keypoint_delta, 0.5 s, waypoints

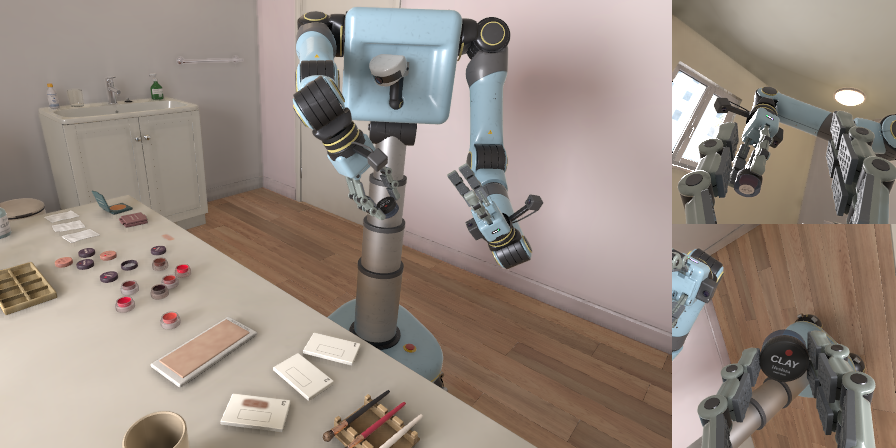R 102 300 775, 55 81 20, -69 57 -44, 38. L 260 272 825, -63 -74 -22, -5 -25 97, 70. Camera 579, 1 41 91, 100 -3 0

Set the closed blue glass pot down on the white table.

R437569519455542479457513484 L535480513502500500502499500
